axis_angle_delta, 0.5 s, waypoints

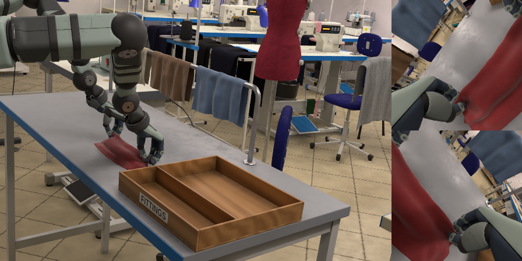R 543 -135 846, -5 0 -100, 100 6 -5, 0, tips 14 38 102, 18 50 105, 4 48 104, -11 45 102. L 545 76 846, -5 0 -100, -100 8 5, 0, tips 13 -37 103, 17 -49 105, 4 -46 105, -10 -43 102. Base. Camera -175 -1245 1354, 59 75 -30, 80 -60 9

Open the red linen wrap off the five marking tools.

right position: 0.4 0.0 -0.5; rotation: -0.25 0.97 -0.01 1.3; thumb: 0.1 1.3 -0.6; index: -0.1 -1.0 -0.4; middle: -0.1 -0.4 -0.1; ring: 0.0 0.1 0.0
left position: 0.4 0.0 -0.5; rotation: 0.09 1.00 0.00 1.2; thumb: 0.1 -1.4 -0.7; index: -0.1 1.1 -0.4; middle: 0.0 0.4 -0.2; ring: 0.0 0.0 0.0
base: 0.0 0.0 0.0
